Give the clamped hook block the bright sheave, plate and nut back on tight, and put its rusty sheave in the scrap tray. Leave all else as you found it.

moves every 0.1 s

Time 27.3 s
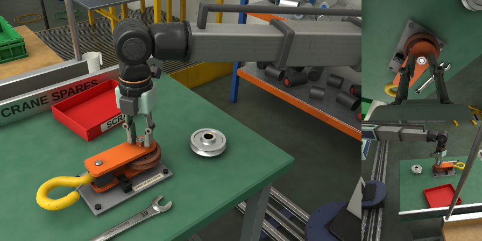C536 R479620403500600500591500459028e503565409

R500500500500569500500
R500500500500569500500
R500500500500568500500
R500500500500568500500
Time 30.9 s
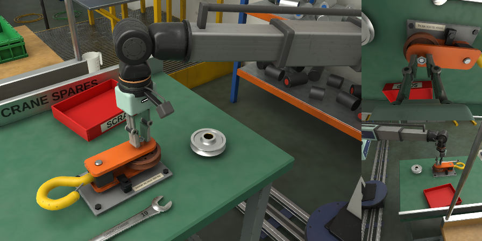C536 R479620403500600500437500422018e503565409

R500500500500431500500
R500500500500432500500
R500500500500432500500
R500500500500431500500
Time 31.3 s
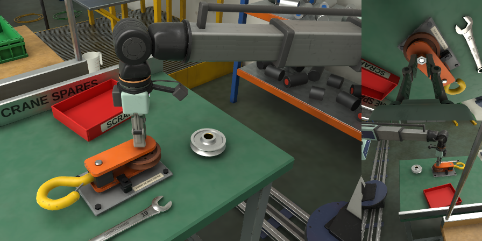C536 R479619403500600500512500401018e503565409

R500500500500431500500
R500500500500431500500
R500500500500431500500
R500500500500431500500
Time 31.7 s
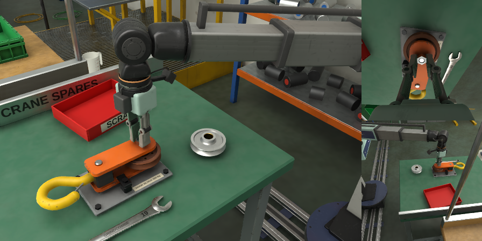C536 R479619403500600500580500440018e503565409

R500500500500431500500
R500500500500431500500
R500499500500431500500
R500499500500431500500
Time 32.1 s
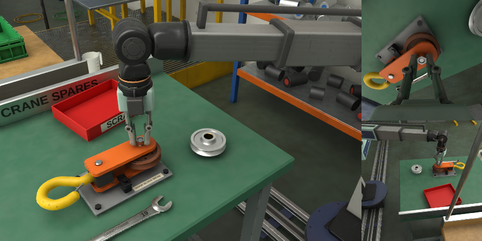C536 R479619403500600500599500516018e503565409

R500499500500432500500
R500499500500432500500
R500498500500431500500
R500498500500443500500
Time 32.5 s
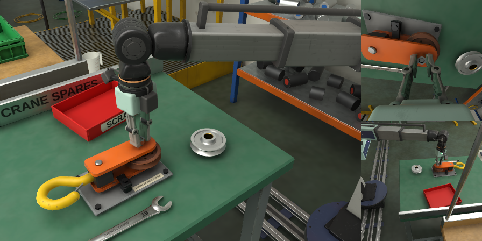C536 R479619403500600500557500582018e503565409

R500498500500464500500
hold
hold
hold
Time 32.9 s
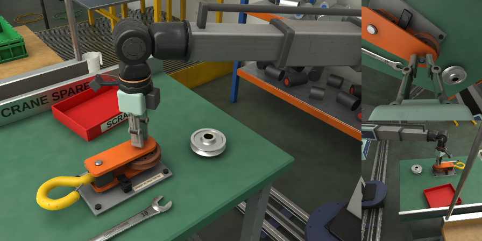C536 R479619403500600500529500596018e503565409

hold
R500500500
hold
hold
hold
R500500500500500500510
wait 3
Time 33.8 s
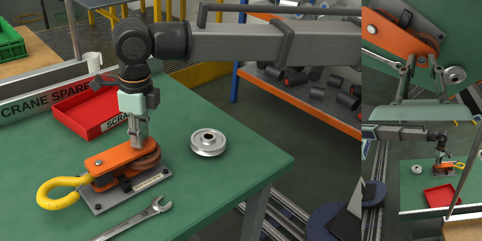C536 R479619403500600500529500596028e503565409

R500500500500502500500
R500499500500518500500
R500499500500540500500
R500499500500557500500
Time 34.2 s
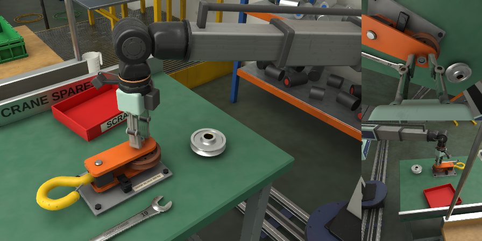C536 R479619403500600500546500589028e503565409

R500500500500565500500
R500500500500568500500
R500500500500569500500
R500500500500569500500
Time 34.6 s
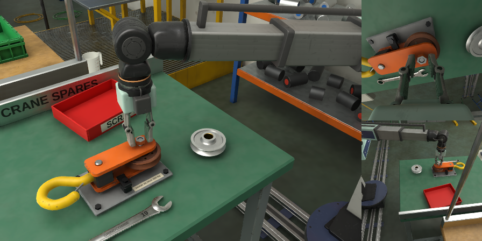C536 R479619403500600500595500532028e503565409

R500500500500569500500
R500500500500569500500
R500500500500569500500
R500501500500569500500
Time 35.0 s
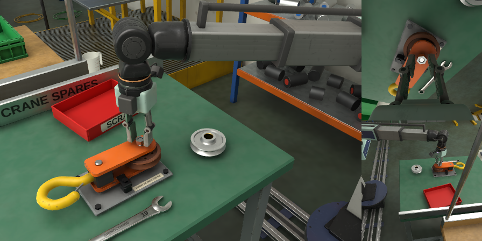C536 R479619403500600500588500453028e503565409

R500501500500568500500
R500501500500568500500
R500500500500569500500
R500500500500569500500
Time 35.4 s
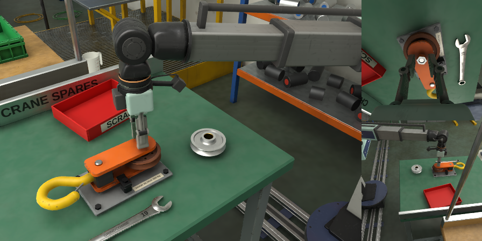C536 R479619403500600500528500404028e503565409

R500500500500569500500
R500500500500569500500
R500500500500569500500
R500500500500569500500
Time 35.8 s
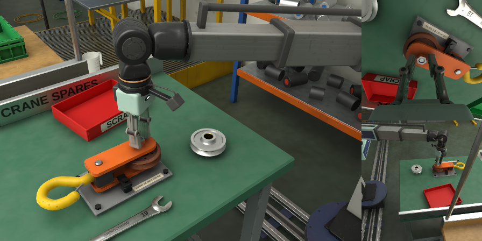C536 R479619403500600500450500414028e503565409

R500500500500569500500
R500501500500569500500
R500501500500568500500
R500501500500568500500
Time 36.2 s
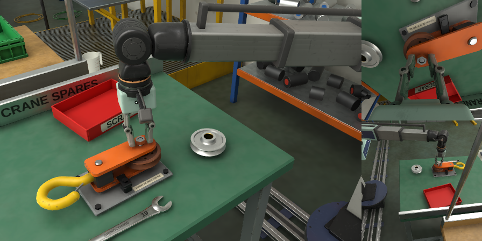C536 R479619403500600500406500467028e503565409

R500500500500569500500
R500500500500569500500
R500500500500567500500
R500500500500551500500
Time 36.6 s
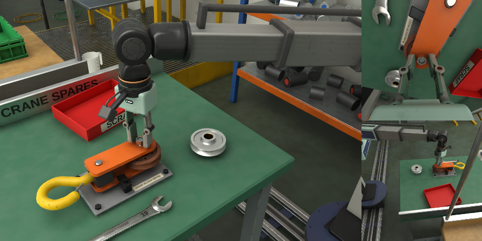C536 R479620403500600500415500553028e503565409

R500500500500529500500
hold
R500500500500503500481
hold
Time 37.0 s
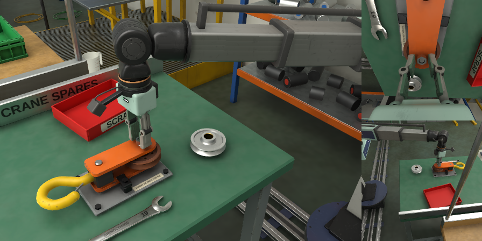C536 R479620403500600500432500573028e503565409

hold
hold
hold
hold
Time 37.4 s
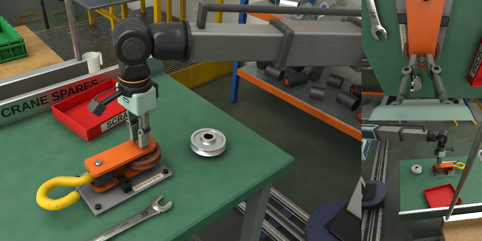C536 R479620403500600500432500573018e503565409

R500500500500498500500
R500500500500482500500
R500500500500460500500
R500500500500442500500
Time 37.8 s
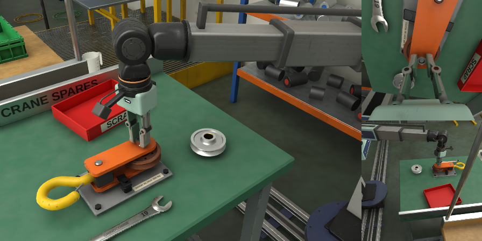C536 R479620403500600500415500552018e503565409

R500500500500434500500
R500500500500431500500
R500500500500430500500
R500500500500430500500
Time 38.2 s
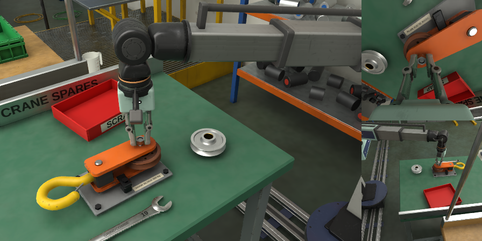C536 R479619403500600500403500475018e503565409

R500500500500430500500
R500500500500431500500
R500500500500431500500
R500500500500431500500
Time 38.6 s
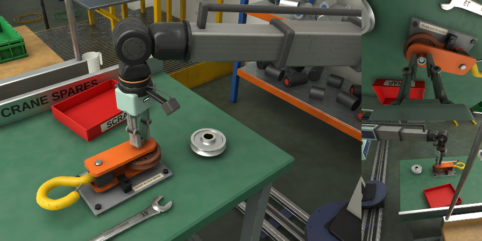C536 R479619403500600500452500412018e503565409

R500500500500430500500
R500500500500430500500
R500500500500430500500
R500500500500430500500
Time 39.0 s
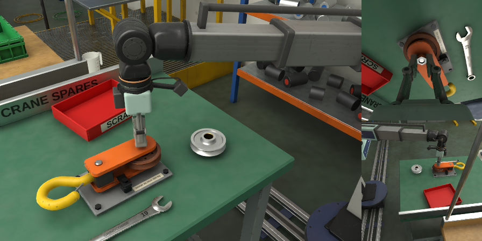C536 R479619403500600500531500405018e503565409

R500500500500430500500
R500500500500430500500
R500500500500430500500
R500500500500431500500
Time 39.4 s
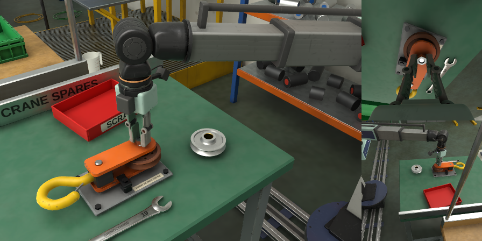C536 R479619403500600500591500457018e503565409

R500500500500431500500
R500499500500431500500
R500499500500430500500
R500499500500430500500
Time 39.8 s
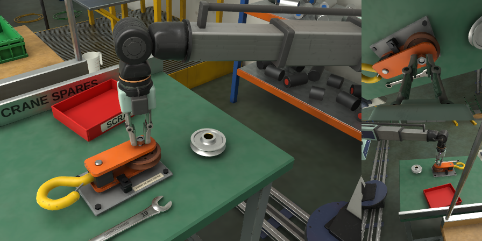C536 R479619403500600500593500536018e503565409

R500499500500430500500
R500498500500430500500
R500498500500432500500
R500499500500449500500
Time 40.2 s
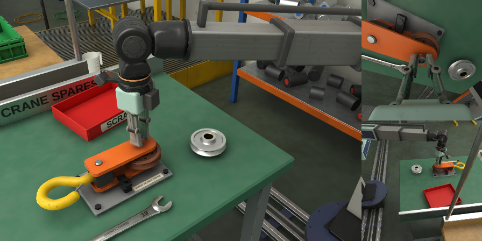C536 R479619403500600500539500592018e503564409

R500500500500471500500
hold
hold
R500500500500499500500
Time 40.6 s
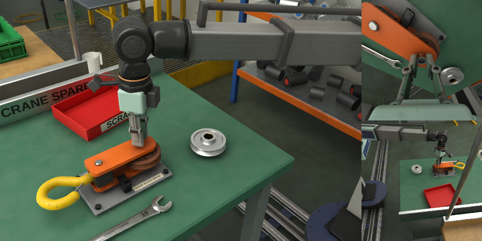C536 R479619403500600500523500597018e503564409

hold
hold
R500495500
R500490500
R500485501500502500500
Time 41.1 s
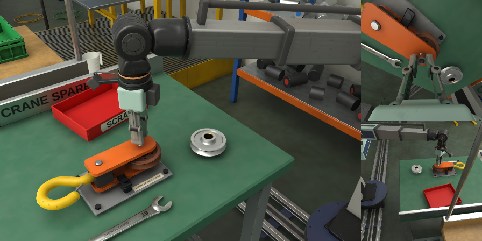C536 R479617403500600500523500597018e503563409

R501483502500504500500
R502484504500510500500
R504486506500518500500
R505490509500528500500
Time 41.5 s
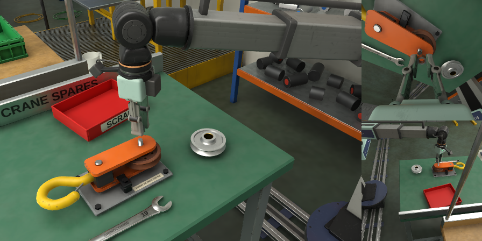C536 R480612405500600500536500593018e504558410

R507493512500536500500
R508496515500545500500
R510499517500552500500
R510501518500557500500
